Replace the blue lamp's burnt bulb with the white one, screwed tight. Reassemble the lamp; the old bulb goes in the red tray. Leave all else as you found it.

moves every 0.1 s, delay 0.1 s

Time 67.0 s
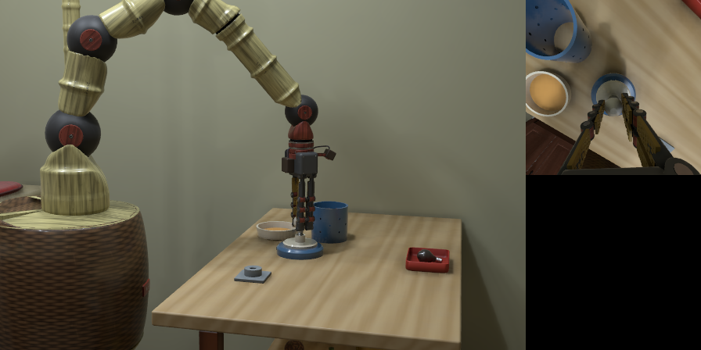C510 R524606709500600500539500408036e449465697

R499498499500501500500
hold
hold
R498498499
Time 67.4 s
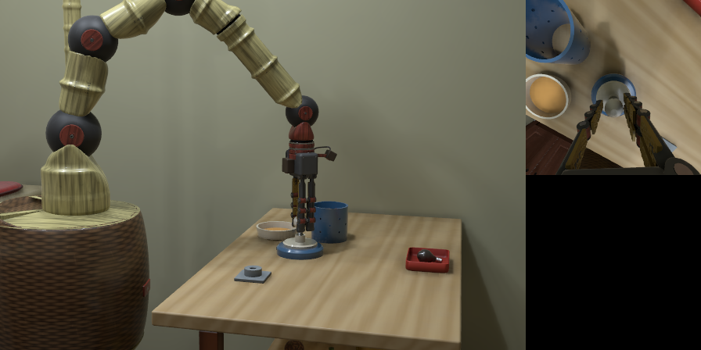C510 R525606709500600500538500407043e449465697

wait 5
R499498498
hold
hold
hold
R499499499500477500500
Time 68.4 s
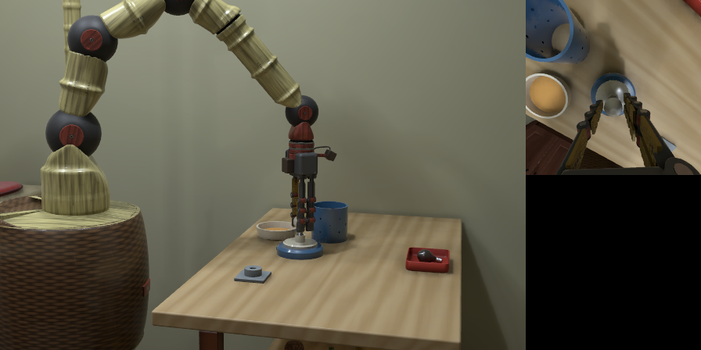C510 R524606709500600500538500407043e449465697

R499499499500454500500
R499498500500445500500
R499498500501444500500
R499498499501444500500
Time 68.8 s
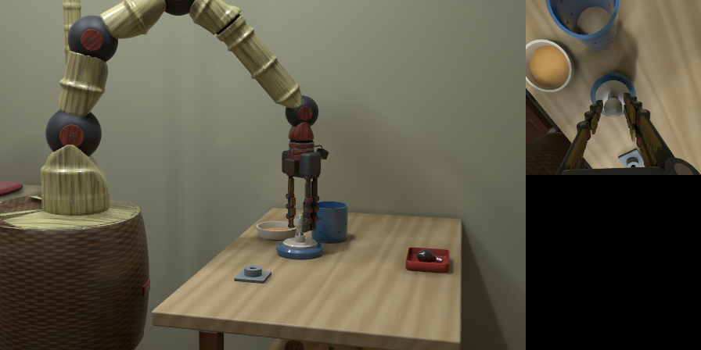C510 R525606709500600500580500440043e449465697

R499499498500445500500
R499498499500445500500
R498498500500445500500
R499498499500445500500
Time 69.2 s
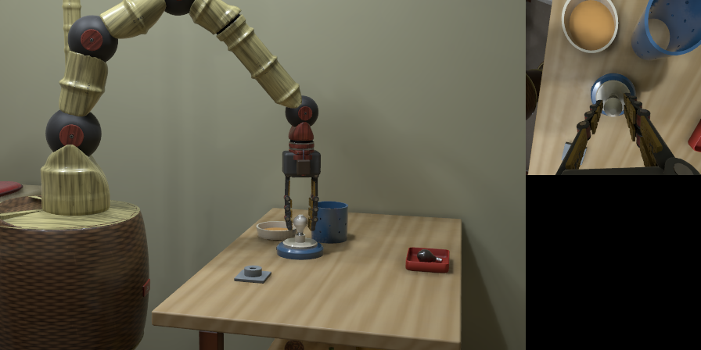C510 R525606709500600500600500509043e449465697

R499499499500444500500
R499499499500444500500
R498498499500445500500
R499498499500445500500
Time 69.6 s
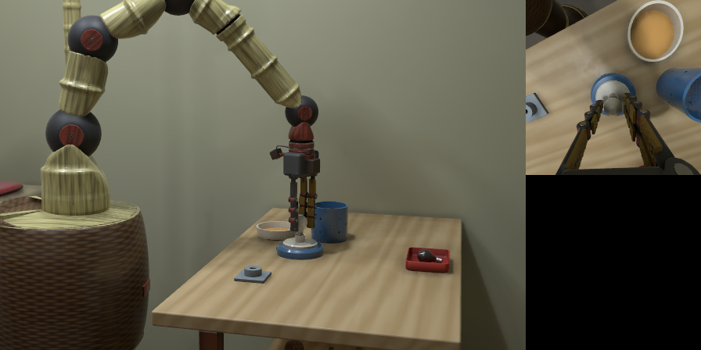C510 R525606709500600500552500586043e449465697

R499498499500445500500
R499499499500445500500
R499498499500444500500
R499498499500444500500
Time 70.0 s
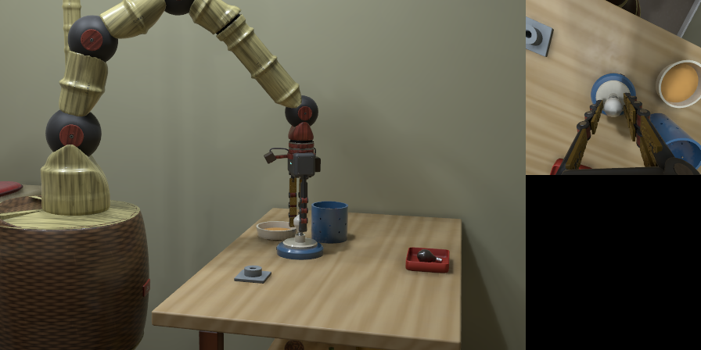C510 R525606709500600500472500596043e449465697

R499498499500445500500
R499499499500445500500
R499499499500445500500
R499498499500444500500
